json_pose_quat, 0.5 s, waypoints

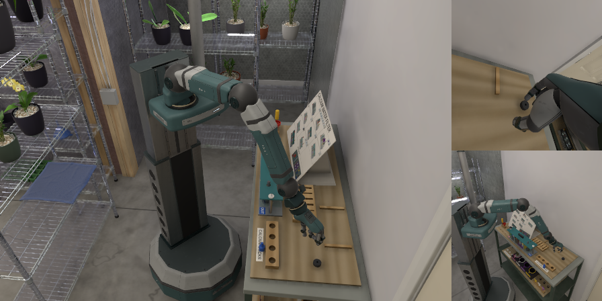R 714 128 93, 1 2 -100, 99 14 2, 28, tips 15 17 124, 15 76 125, 6 44 74. Base. Camera 1232 -623 1236, -63 45 -63, 60 80 -3
{"arm": {"position": [0.714, 0.128, 0.093], "rotation": [0.003, -0.656, -0.754, -0.014], "gripper": 0.028, "thumb": [0.015, 0.017, 0.124], "index": [0.015, 0.076, 0.125], "middle": [0.006, 0.044, 0.074]}, "base": [0.000, 0.000, 0.000]}

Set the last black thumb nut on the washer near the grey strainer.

{"arm": {"position": [0.761, 0.103, 0.065], "rotation": [-0.007, -0.663, -0.749, -0.008], "middle": [0.006, 0.044, 0.073]}}
